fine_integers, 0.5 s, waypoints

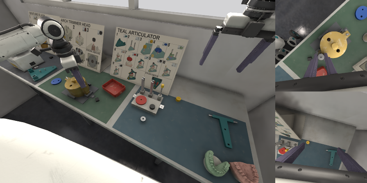R 600 -161 227, 0 0 -100, 0 -100 0, 128. L 403 440 92, 0 0 -100, 63 78 0, 25. Base. Camera 143 28 468, 62 24 -75, 36 -93 0
59978,-16098,22682,-31411,8,6,12800,40253,44022,9212,-10458,-29580,43,2539,0,0,0

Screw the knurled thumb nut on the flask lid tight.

59954,-16095,22660,-31408,14,9,12800,40248,43996,9202,-22725,-21669,50,0,-1,-3,0
